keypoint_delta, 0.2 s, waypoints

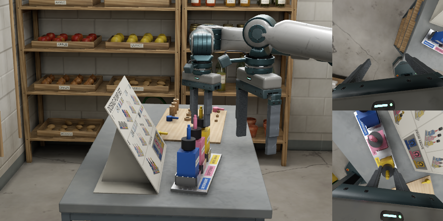R 117 536 1766, 0 100 0, -75 0 66, 41. L 214 425 1250, 0 100 0, -36 0 93, 128. Base. Camera 679, 0 27 96, 100 0 0

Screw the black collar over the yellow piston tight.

R500500500477500493523500507 L500500500 B500500500
